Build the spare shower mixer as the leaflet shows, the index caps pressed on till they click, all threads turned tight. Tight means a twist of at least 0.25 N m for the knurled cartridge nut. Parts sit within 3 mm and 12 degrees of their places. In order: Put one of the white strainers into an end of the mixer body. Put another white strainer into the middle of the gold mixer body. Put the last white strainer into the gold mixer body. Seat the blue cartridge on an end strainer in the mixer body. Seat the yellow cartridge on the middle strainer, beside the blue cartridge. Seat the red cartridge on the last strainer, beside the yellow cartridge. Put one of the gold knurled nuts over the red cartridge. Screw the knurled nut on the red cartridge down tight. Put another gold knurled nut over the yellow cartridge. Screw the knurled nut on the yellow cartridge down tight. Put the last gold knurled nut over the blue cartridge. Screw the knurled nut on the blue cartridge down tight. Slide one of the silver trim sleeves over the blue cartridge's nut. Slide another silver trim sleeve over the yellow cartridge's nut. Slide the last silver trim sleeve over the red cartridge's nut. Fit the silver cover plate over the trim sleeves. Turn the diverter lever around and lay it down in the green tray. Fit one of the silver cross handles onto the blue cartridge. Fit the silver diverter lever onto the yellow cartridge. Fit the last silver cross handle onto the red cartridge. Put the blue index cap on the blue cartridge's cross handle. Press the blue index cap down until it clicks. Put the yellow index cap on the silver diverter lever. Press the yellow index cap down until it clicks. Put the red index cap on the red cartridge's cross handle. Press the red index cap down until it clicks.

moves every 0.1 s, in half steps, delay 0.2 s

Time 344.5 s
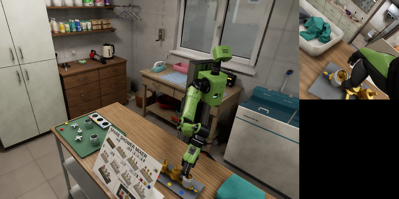C528 R560698436499600500436499423064t515507624i524586625m507586625r490541564e566687519

R433476465
R435494465
R446500471500498500500
R458500479
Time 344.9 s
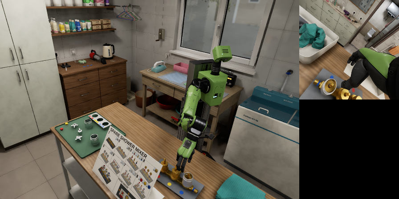C528 R551687431500600500435501424064t515507624i524586625m507586625r490540566e565675514

R478500488498498502500
hold
hold
hold
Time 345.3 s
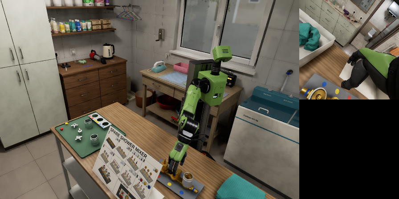C528 R542687426501600501437501423064t515507624i524586625m507586625r490541566e563669512

B498500502
B492500507
B482500514
B472500520
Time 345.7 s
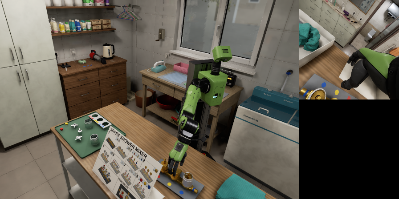C528 R542687426500600500437500422064t515507624i524586625m507586625r490541566e563669512

B464499527
R500496504 B456499534
R504500500 B449498539
B443498543
